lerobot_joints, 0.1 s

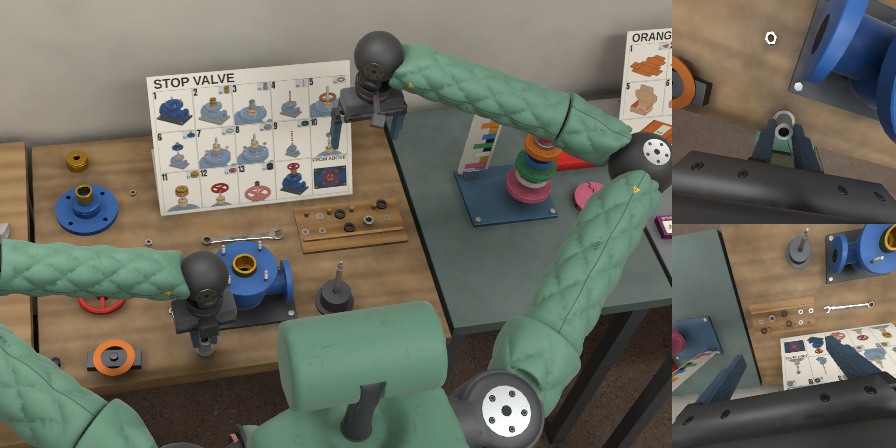R joints 108 53 -92 111 -75 98 -120, 702 -243 1072, 0 0 -100, 0 100 0, 110. L joints 106 45 -115 141 -94 73 -86, 478 122 832, 0 0 -100, 0 -100 0, 23. Torso joints 550. Base. Camera -459 309 2437, 56 -25 -79, -29 -95 10
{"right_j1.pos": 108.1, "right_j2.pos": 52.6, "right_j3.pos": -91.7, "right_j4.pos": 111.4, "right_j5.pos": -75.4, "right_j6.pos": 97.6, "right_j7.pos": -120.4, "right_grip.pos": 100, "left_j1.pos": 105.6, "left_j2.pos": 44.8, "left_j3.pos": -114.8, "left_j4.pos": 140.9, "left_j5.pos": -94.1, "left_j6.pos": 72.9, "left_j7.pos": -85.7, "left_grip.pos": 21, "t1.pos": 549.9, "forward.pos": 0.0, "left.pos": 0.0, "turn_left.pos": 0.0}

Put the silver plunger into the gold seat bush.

{"right_j1.pos": 108.2, "right_j2.pos": 52.6, "right_j3.pos": -91.7, "right_j4.pos": 111.4, "right_j5.pos": -75.4, "right_j6.pos": 97.6, "right_j7.pos": -120.4, "right_grip.pos": 100, "left_j1.pos": 108.5, "left_j2.pos": 45.6, "left_j3.pos": -112.3, "left_j4.pos": 141.3, "left_j5.pos": -89.3, "left_j6.pos": 74.5, "left_j7.pos": -86.8, "left_grip.pos": 0, "t1.pos": 550.0, "forward.pos": 0.1, "left.pos": 0.0, "turn_left.pos": 0.0}
